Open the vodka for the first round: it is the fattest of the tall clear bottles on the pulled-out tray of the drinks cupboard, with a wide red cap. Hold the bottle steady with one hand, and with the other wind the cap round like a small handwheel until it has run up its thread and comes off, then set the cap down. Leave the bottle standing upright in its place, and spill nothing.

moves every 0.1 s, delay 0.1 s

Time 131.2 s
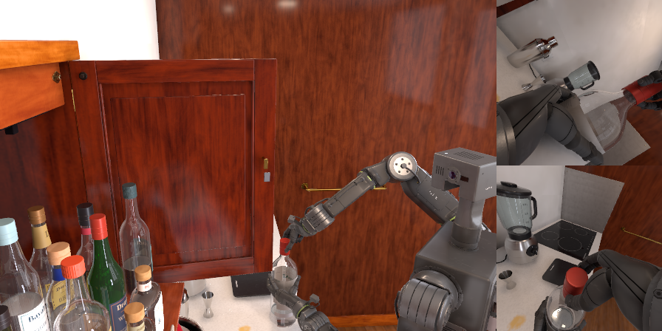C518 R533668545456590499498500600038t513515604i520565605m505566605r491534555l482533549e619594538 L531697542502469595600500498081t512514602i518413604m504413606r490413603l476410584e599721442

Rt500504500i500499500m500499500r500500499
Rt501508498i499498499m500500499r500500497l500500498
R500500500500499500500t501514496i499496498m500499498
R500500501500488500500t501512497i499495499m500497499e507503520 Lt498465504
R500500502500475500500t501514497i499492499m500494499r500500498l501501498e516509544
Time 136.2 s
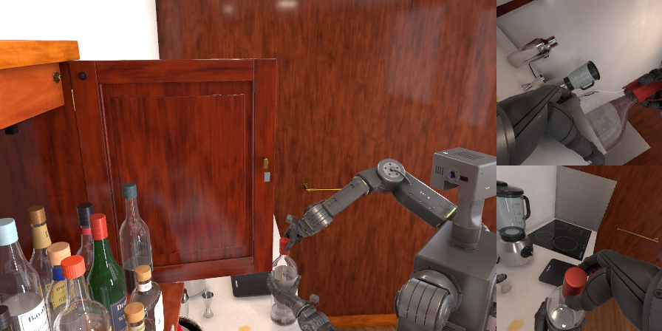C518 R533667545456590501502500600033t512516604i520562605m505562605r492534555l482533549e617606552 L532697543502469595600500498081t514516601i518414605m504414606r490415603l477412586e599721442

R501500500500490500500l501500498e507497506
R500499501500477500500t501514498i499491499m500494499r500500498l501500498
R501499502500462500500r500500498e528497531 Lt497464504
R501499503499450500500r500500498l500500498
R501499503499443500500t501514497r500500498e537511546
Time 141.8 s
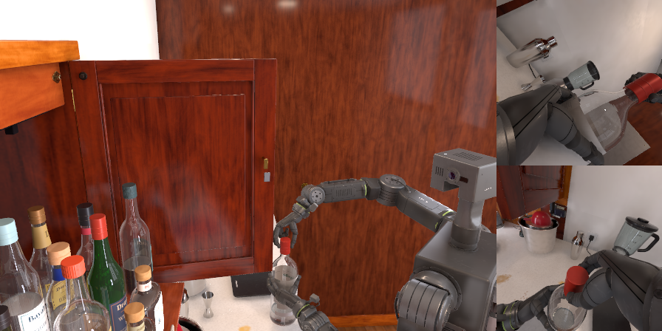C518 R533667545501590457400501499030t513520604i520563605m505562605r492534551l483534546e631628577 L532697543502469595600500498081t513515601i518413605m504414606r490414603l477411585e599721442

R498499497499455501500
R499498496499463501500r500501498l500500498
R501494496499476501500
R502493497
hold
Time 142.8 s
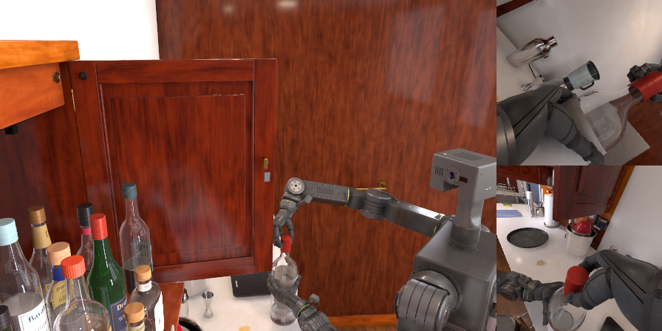C518 R533665545522590462414500450030t512520604i520563605m505562605r492535548l482534543e615637564 L532697543502469595600501498081t513516601i519414605m504414606r490414603l477412585e599721442

hold
R502499499
hold
Lt499464505i499520503l499501500
R502499498
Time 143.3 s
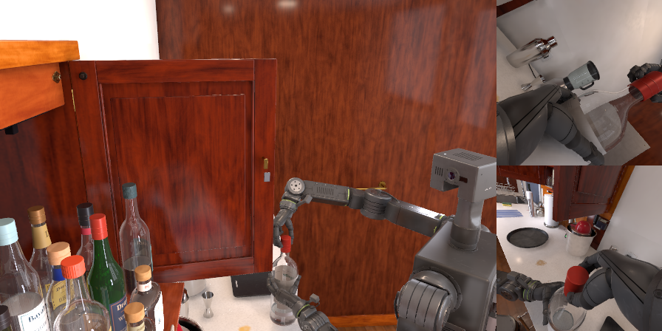C518 R533665545522590462414500450030t512520604i520563605m505562605r492535548l482534543e615637565 L532697543502469595600501498081t513516601i518414605m504414606r490414603l477412585e599721442

hold
hold
hold
R502494499
R502487499
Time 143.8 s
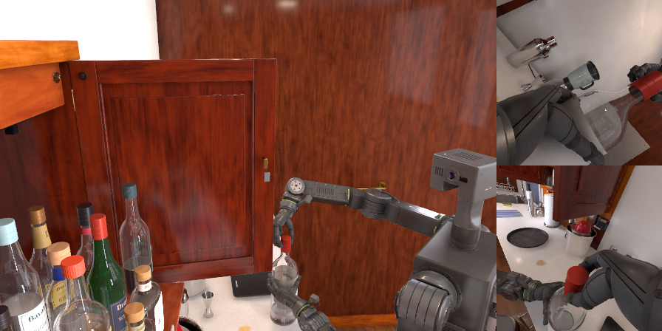C518 R533665545522590462414500450030t512520604i520563605m505562605r492535548l482534543e615637565 L532697543502469595600501498081t513516601i518414605m504414606r490415603l477412585e599721442

R501478498e497486493
R501472498e496479490
R502468500500501500500e497474490
R504469503500503500500e501475494
R509476511500508500500e513479508
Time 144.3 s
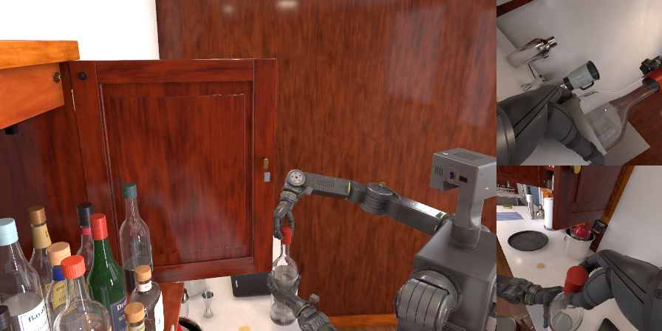C518 R533655545522590462413500450030t512520604i520563605m505562605r492535548l482534543e615629562 L531697543502469595600501498081t514515601i518414605m504414606r490415603l477412586e599721442

R514485520500513500500
R519492528500518500500
R522496532500520500500
R520498529500518500500
R516499523500515500500t500513497r500501499l500501500
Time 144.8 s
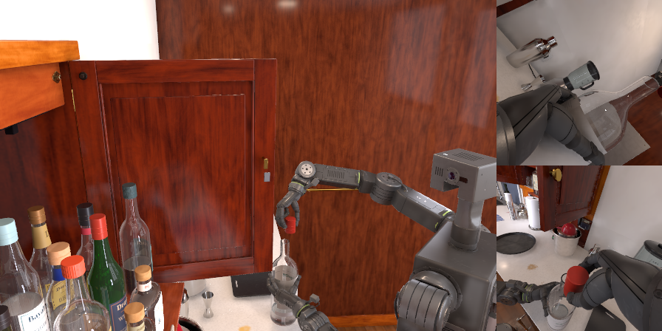C518 R539651556513590458404500470030t512520604i520563605m505562605r492535548l482534543e628624573 L532697543502469595600501498081t514515601i518414605m504414606r490415603l477412586e599721442

R510500513
R505500506500505500500
Lt497464505
hold
hold
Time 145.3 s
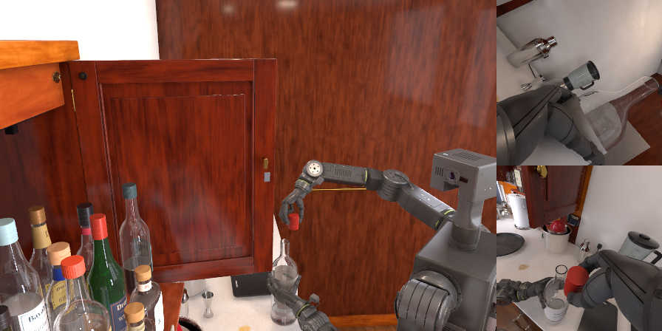C518 R541651560510590457402500479030t512520604i520563605m505562605r492536547l481535543e632624576 L532697543502469595600500498081t514515601i518414605m504414606r490415603l477412586e599721442

R501500498500501500500 L500497498
R501500498500502500500 L500493497
R501501498500504500500 L501488492500499500500
R501502498500505500500 L503484485501498500500
R502504498500507500500 L505481471501496501500t499465505m501508501l501500500
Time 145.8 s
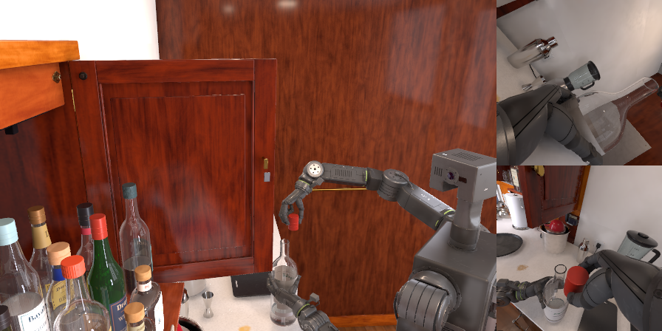C518 R541651560509590457402500481030t512520604i520563605m505562605r492536547l481535543e633624577 L531696542502470595600500498081t510515601i517414605m503414606r489414603l476411585e599722442

R503508497500508500500e508498504 L508482458501495501500
R503516497501509501500e508499505 L510486444501493501500
R501526497501508501500e506504505 L510490435501492500500
R499540496500507500500 L509492430501491500500t505465505i500519502r501508502l499502501
R498552496500506500500 L508492428501490500500
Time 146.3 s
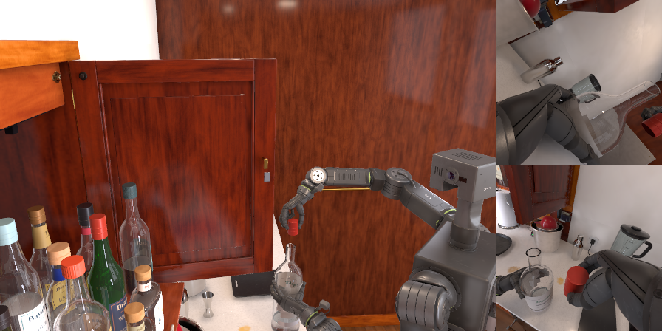C518 R541659559503590456400500492030t512520604i520563605m505562605r492536547l481535543e637624579 L534692520493470595600500508081t507515601i517414605m503414606r489414603l477409584e611721428

R497560495500505500500 L506491428501490500500t506465505
R497564496500505500500e496527504 L503489428501490501500
R498566495500504500500e493528502 L499487429501489501500t504465505r502507501l499501501
R498567494500504500500e491528500 L493484430501489501500
R497566494501504501500 L484481435501488501500
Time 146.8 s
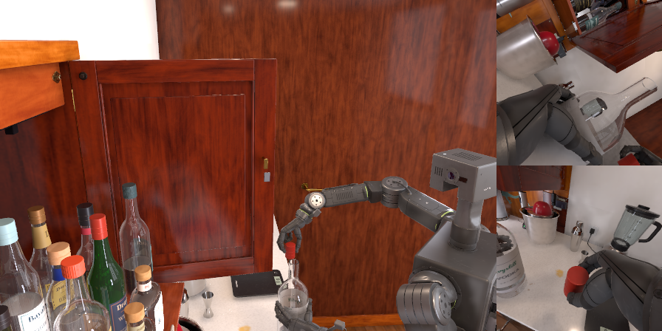C518 R539681558501590456400501498030t512520604i520563605m505562605r492536547l481535543e636632581 L534689495481470593598500520081t511515602i516413604m502413606r488414603l476411585e622716414

R496565494501504501500 L475477440501488500500
R495563494 L465472449501488500500
R494560493500502500500 L458467456502488500500
R494558493e484535489 L453461465502487501500
R493556492 L451456471501487501500t505465505
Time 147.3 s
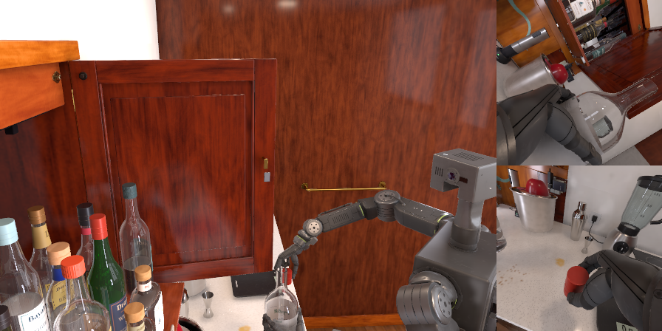C518 R536709555500590456400501502030t512520604i520563605m505562605r492536547l481535543e631648579 L520679472465470589593500536081t510515601i516413604m502413606r489413603l475410584e620715408

R493553492 L452450477501487501500e449518533
R493551492 L454446481501487500500e442517537
R495545493 L458441485501486500500e436513543
R497538495 L463437488501486500500e431507543
R499529497 L468432490502485500500e427500544
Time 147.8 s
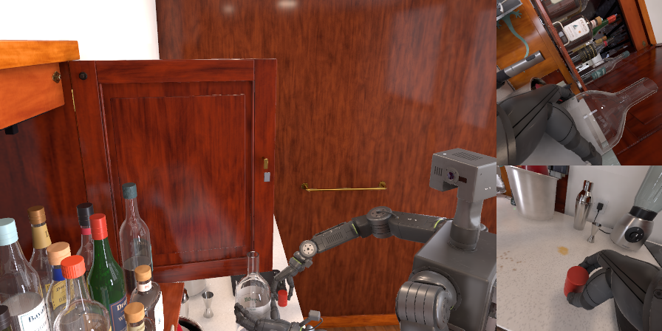C518 R532729552500590456400501502030t512520604i520563605m505562605r492536547l481535543e625661573 L501659464451470582586500552081t510515602i516413604m502413606r489413603l475410584e598720421

R501522498 L473429491502485501500t506465505m501509501r501508502l499502501e425492545
R502515499 L477427490501484501500e424484546
R502510499 L480426490501484501500e423475545
R502507499 L482426487501483500500i501520503r501507501l500498499e424467542
R502504500t502513497 L482426485501482500500e427459538
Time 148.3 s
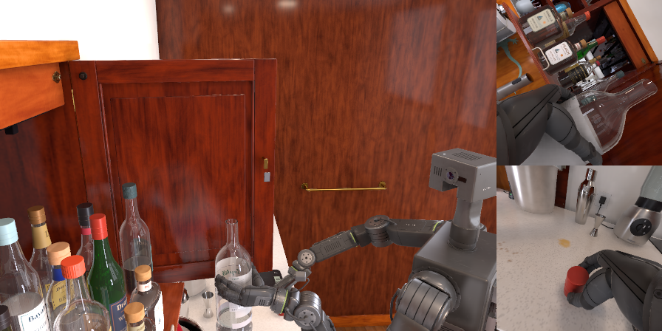C518 R532736552499590456400501502030t512520604i520563605m505562605r492536547l481535543e624666570 L491636460437470571575500566081t511514602i516413604m502413606r488413603l475411585e575716433

R502502500 L481427482501481501500e432453533
Rt501510498i499494499m500495499 L479429479501481501500l500503502e438448527
Rt500503500i500498500m500498500 L474433476501481501500e445447521
Rt499500500i500501500m500501500 L469438474501481500500e452448515
Rt499499500m500502500 L462448473501480500500
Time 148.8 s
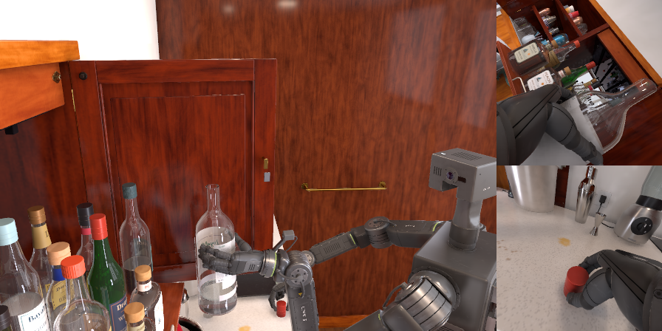C518 R532737552499590456400500503032t512518605i520563606m505563605r492536547l481535543e624667569 L480608451420469552554500584081t512515602i516413604m502413606r488414603l475410585e545695446

Rt500501500m500500499 L457458473500481500500
Rt500500499m500501500 L453470476500482501500
Rt500497500i500504500m500503500 L452481480500484501500e484473504
Rt500488500i500511500m500510501r500500501l500500502 L454491486500486501500e488479504
Rt501488500i500510500m500508500r500498505l501498504 L457497491500488501500e491482505
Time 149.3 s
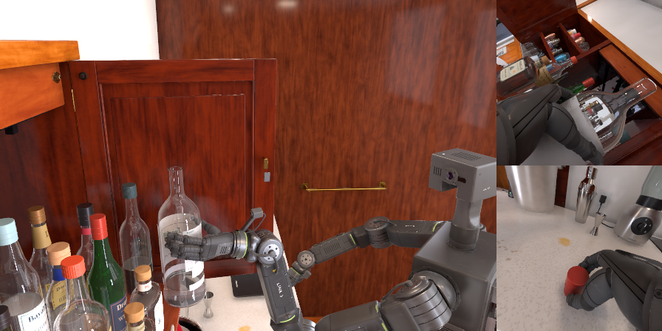C518 R532737552499590456400501503041t512514604i520568606m505567605r492536547l481535543e624667570 L460598441410469532533500594081t512515602i516413604m502413606r488414603l475410585e536681448

Rt501492500i500504500m500505500r500499504l500499503 L462502494500490501500e494486506
Rr500498505l501498504 L468505497500492500500e496489506
Rr500499504l500499503 L476507498500494500500
Rr500499504l501499503 L484508499
Rr500500502 L491506499
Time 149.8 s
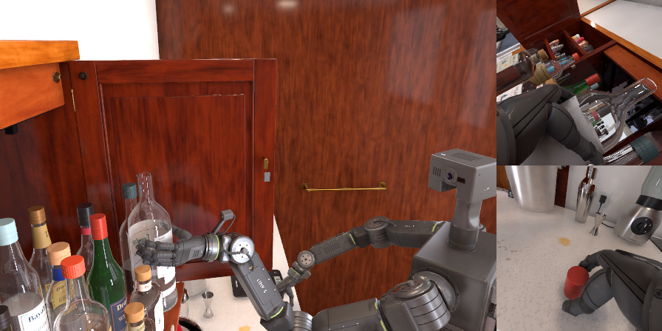C518 R532737552499590456400501503054t513506604i520572606m505572605r492534554l482533548e624667570 L448600439407469522523500597081t512515602i516413604m502413606r488414603l475411585e534678449

L497504499
Rr500500501l500500501 L500501499501499501500
hold
hold
L503496501
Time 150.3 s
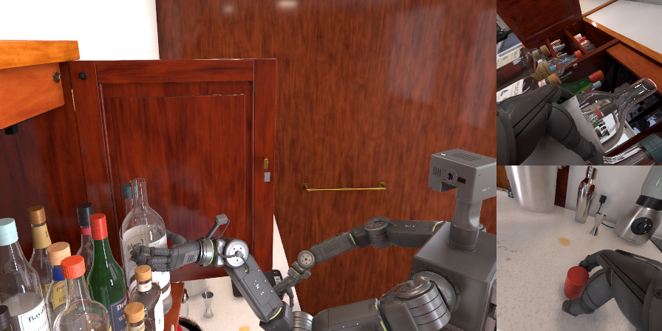C518 R532737552499590456400501503054t513506604i520572606m505572605r492534556l482533550e624667570 L445603439407469521522500598081t512515602i516413604m502413606r488414603l475411585e535678449

hold
hold
Lt503465505i501521503m501508500r501507501l501502501
hold
R504498500 L505496500
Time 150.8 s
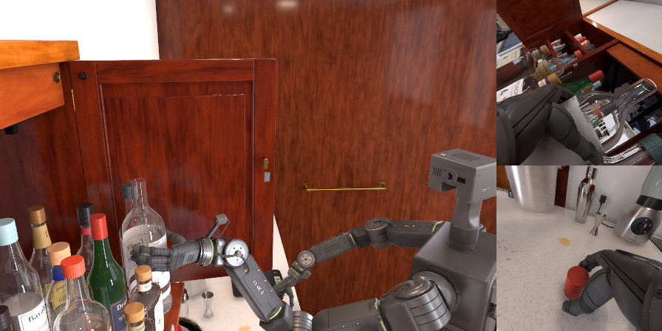C518 R532737552499590456400501503054t513506604i520572606m505572605r492534556l482533550e624667570 L445603439407469521522500598081t511515602i516413604m502413606r488414603l475411585e535678450

R504497500 L506495501r501508502l500499500
R504497501 L506495501
hold
Li501520503r501507501l500504502
hold
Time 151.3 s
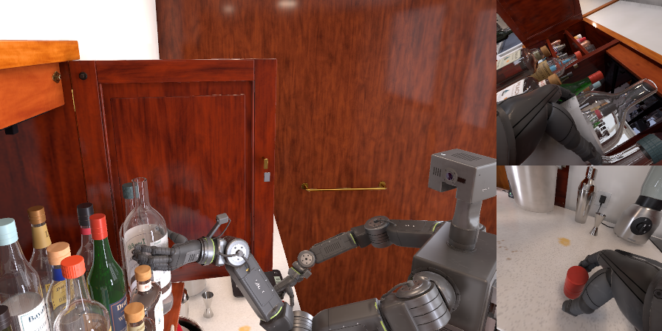C518 R532737552499590456400501503054t513506604i520572606m505572605r492534556l482533550e624667570 L446603439407469521522500598081t511515601i516413604m502413606r488414603l476410584e535678450

hold
hold
L504498500
L504499501
L504501501
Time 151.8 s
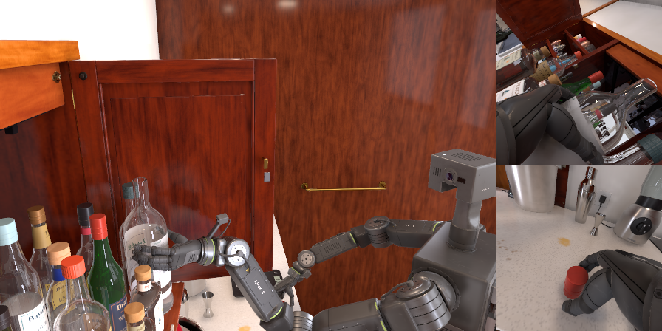C518 R532737552499590456400501503054t513506604i520572606m505572605r492534556l482533550e624667570 L446603439407469521522500598081t512515601i516414605m502414606r488415603l476412585e535678450

L503501500
L503502500
L503502500
L503502500
L503501500
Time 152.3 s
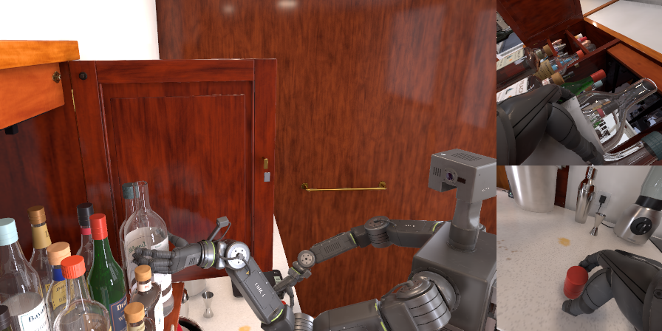C518 R532737552499590456400501503054t513506604i520572606m505572605r492534556l482533550e624667570 L446605439407469521522500598081t512515601i516414605m502414606r489415603l476412585e536680450

L503502500
L502504500
L501497500
hold
hold
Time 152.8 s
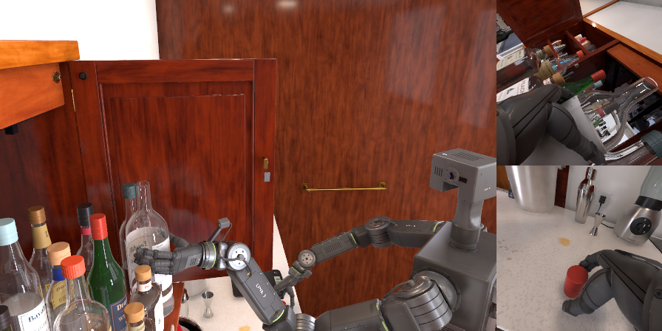C518 R532736552499590456400500503054t513506604i520572606m505572605r492534556l482533550e624667570 L446605439407469521522500598081t514515601i517414605m503414606r489415603l477412586e536680450

hold
hold
Lt500464505i501520503m501507501l497501501
hold
L503499499
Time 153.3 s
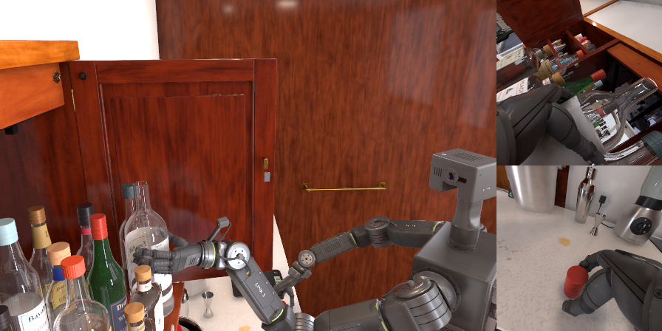C518 R532737552499590456400500503054t513506604i520572606m505572605r492534556l482533550e624667570 L446605439407469521522500598081t513515601i517414605m502414606r489415603l476412586e536680450

L505500499t500464505l499500500
L506500498
L507501498
L507501498
L507501498
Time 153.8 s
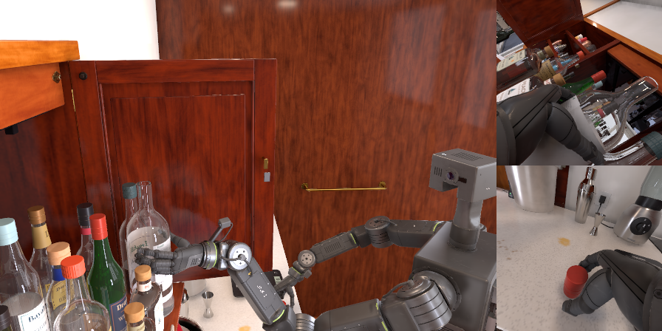C518 R532737552499590456400500503054t513506604i520572606m505572605r492534556l482533550e624667570 L447605439407469521522500598081t514515602i518413605m503414606r489414603l475411585e536681450

hold
Lt498464505l501500500
hold
hold
L501497499
